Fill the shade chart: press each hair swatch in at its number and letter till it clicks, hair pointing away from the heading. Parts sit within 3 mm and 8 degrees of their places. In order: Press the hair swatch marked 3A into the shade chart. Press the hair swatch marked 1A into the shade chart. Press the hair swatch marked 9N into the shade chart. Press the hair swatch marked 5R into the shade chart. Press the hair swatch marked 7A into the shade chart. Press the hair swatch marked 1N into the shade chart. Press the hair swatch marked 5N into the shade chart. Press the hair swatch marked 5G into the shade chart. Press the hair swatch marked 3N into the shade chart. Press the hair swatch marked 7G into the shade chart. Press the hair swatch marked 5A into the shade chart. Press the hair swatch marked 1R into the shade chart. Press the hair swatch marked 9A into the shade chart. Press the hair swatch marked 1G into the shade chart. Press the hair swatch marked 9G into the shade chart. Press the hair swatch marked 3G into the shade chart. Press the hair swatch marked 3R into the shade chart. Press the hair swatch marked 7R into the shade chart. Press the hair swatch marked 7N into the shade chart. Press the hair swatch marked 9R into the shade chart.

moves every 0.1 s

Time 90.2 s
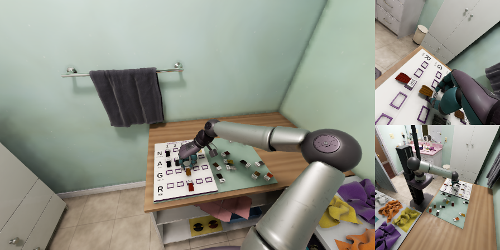C539 R498650357500600500401500483009t515529624i515562625m507545563r490543556l478542551e579566303

R500505498
R500508498
R500509498
R500507499
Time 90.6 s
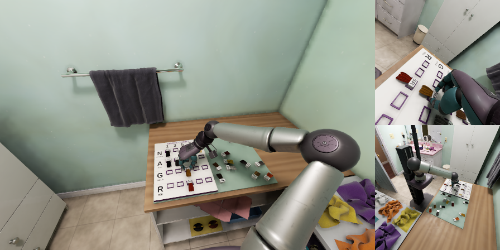C539 R498652356500600500401500483009t515529624i515562625m507545563r490543556l478542551e580567304

R500505500
hold
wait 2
R501504499t503526490i504476490m500500501r500500501l500500501
R501506499t506539481i508463480
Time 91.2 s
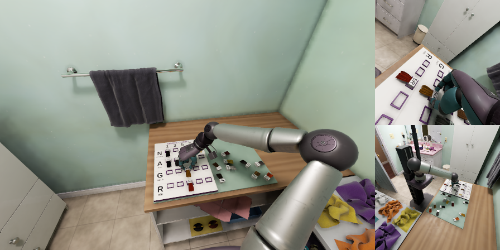C539 R498653356500600500401500483009t515529624i515562625m507545563r490543556l478542551e580567305

R501510499t506542478i509461477
R501513499i509460477m500500499
R500515499500500499500r500500499
R500517499i509459476l500500499
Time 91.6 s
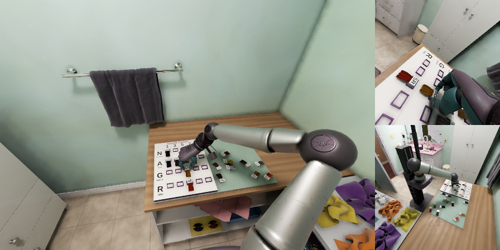C538 R498654357499600500401499484007t515531623i515562625m507545563r490543557l478542552e580568306

hold
hold
hold
R500508499t504532486i507468485
R500502499t501511497i502488497
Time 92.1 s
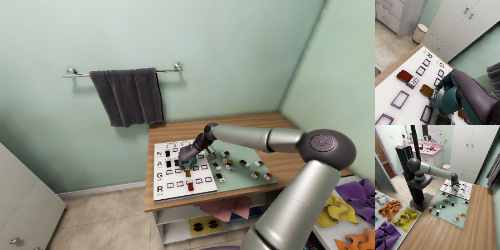C538 R498654357500600501401500484007t515531623i515562624m507545563r490543556l478542551e579568306

R500499499t500499500i500501500
R501496499t500497500i500503500
R501489499t500497500i500504500
R502481498
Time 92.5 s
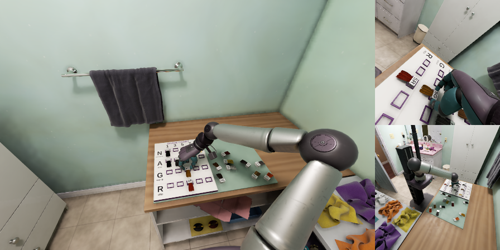C539 R498654356500600500401500484012t515528623i515565625m507545563r490543556l478542551e579567305

R509477496
R520479493500499500500t500498500i500501500m500499504r500500503l501499503e512495482
R538484488500497500500t500498501i500501501m500498507r500499503l500499503e521498474
R555489484500495500500i500502501m500499509r500498507l501498506e528501466
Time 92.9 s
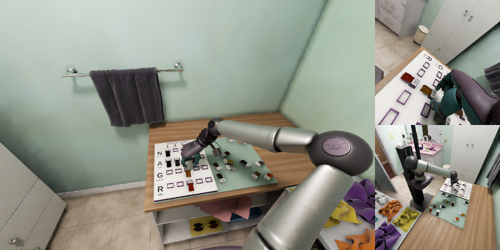C539 R502648355500600500401501483014t515526623i515567625m507544565r490542557l478541552e582565299

R567494480500494500500m500500503r500499504l500499503
R572498478500494500500m500500502r500500504
R567501479499494500500m499500502r500500503l500500502
R559503481499495500500
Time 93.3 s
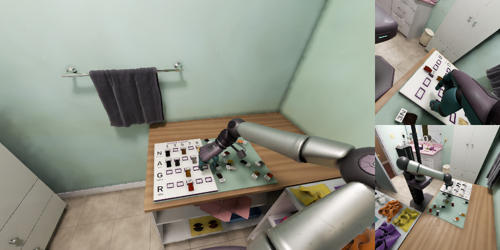C539 R521645350500600501403500477016t515524624i515568626m507543570r490541563l478540556e591565287

R547504485499496500500m500500502
R536506488500497500500m500501502r500500502l501500502
R524506492r500499501
R515507495500498499500
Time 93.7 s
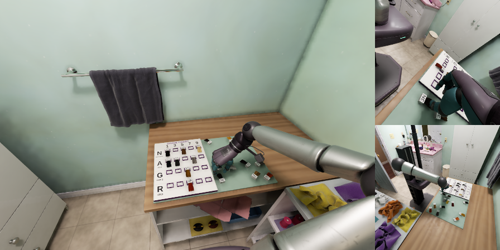C539 R537647345500600500404500473016t515524624i515569626m506543573r490541566l479540559e596567280

R508508497l500499501
R503509498
R501508499500500500500
R500506499
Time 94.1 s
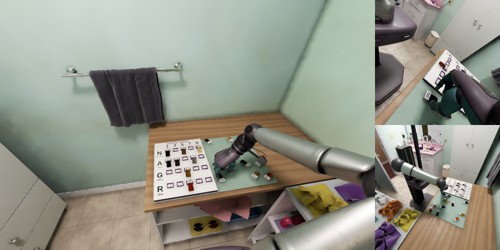C539 R539649345500600500404500472017t515524624i515569626m506544574r490540566l479539560e597568280

hold
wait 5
R499500499
hold
hold
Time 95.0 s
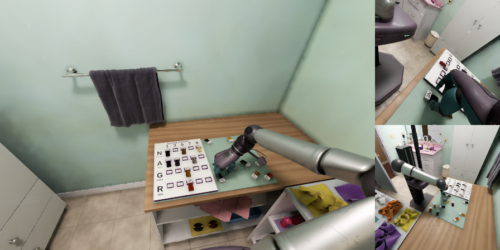C539 R539651345500600500404500472017t515524624i515569626m506544574r490540566l479539560e597568281

R500506495
R502512492
R502515491
R502515494
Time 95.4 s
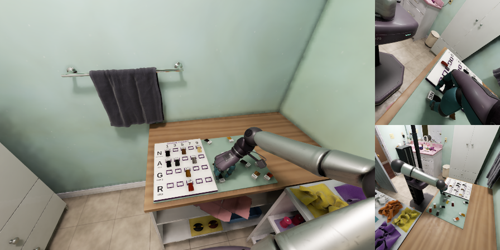C539 R539653343500600500404500472017t515524624i515569626m506544574r490540566l479539560e598569280

R501511496
Rt500505500i500494500
R500503499
R500502499t500505500i500493500
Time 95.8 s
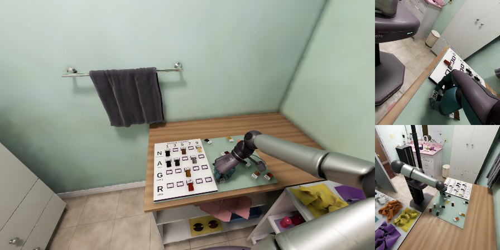C539 R539656343500600500404500472013t515527624i515566626m506544574r490540566l479539560e599570280

Rt500504500i500495500
Rt501505499i501493498l500500499
Rt501511497i502488496m500500497r500501498l501500498
Rt502516495i503483494r500500497l501500497
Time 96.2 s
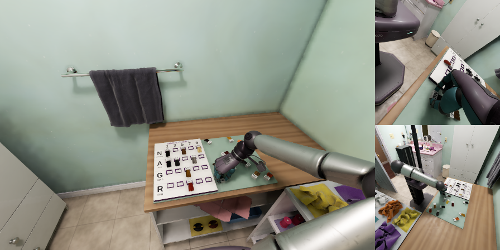C539 R539657343500600500404500472009t515529624i516563626m506544573r490540565l479539559e599570281

Rm500500497
Rt501516495i502483494m500500497r500500497l501500497
R499498499m500500497r500500497
R499489499m500500497l501501497
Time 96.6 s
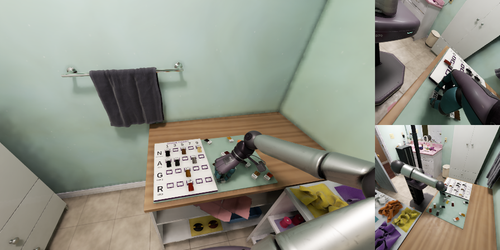C539 R539657343500600500404500472009t515529624i515562626m506544569r491540561l480539556e599570281

R499479500500501500500m500500497r500500497
R495469503500508500500m500500497l500500498
R490465508500517500500m500500497r499501497l500500498
R480467515500532500500
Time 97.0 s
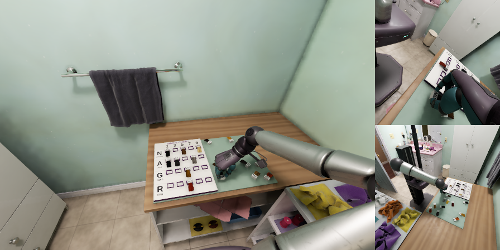C539 R538649343500600500402500479009t515529624i515562626m506544566r491540559l479539553e596566277

R471473522500545500500m500500497l500501499
R465482527500555500500
R462490530500561500500
R461495531501564500500m500501499r500501499l500501499
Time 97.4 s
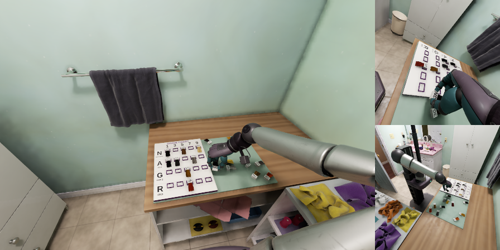C539 R530643350501600499402501521009t515529624i515562626m506544563r490541557l479540552e584555272

R461499531501563500500
R467499526501555500500
R473499522502545500500r500502499l500501500
R479498518502537500500e441483499
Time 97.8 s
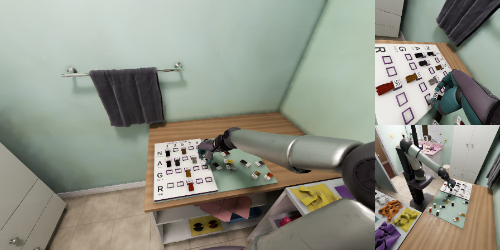C539 R518642360501600498438502579009t515529624i515562626m506545562r490542556l478541551e560542270

R481498516502533500500e450489501
R482498515502531500500e457492502
R482498514502530501500e462495504
R482498513501529501500e467497506
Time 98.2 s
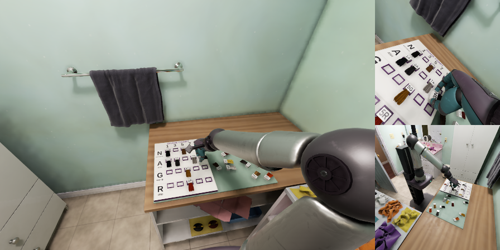C539 R513643364501600499465502594009t515529624i515562626m506545562r490543556l478542551e546539271

R482497513501528501500e472499509
R481498514501529500500e475501513
R479498517501534500500
R476498520501539500500
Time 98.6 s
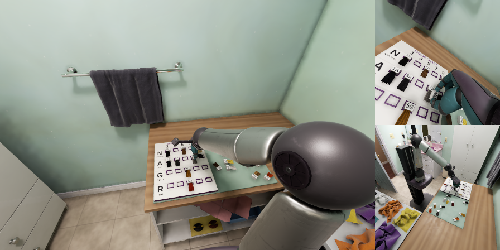C539 R508643368500600498494502600009t515529624i515562626m506545562r490543556l478542551e538540275

R473498523502545499500
R469498526502552499500
R465499529502558499500
R462500530501562499500
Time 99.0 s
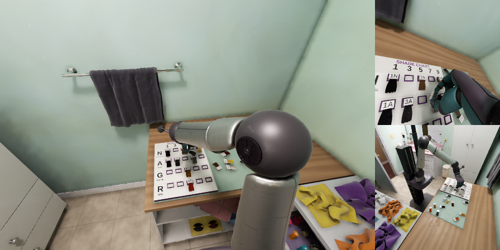C539 R499642375500600499541501591009t515529624i515562626m506545562r490543556l478542551e529544288

R462503529501562499500
R465505525501557499500e451547560
R471507520501549499500
R477509516500538500500
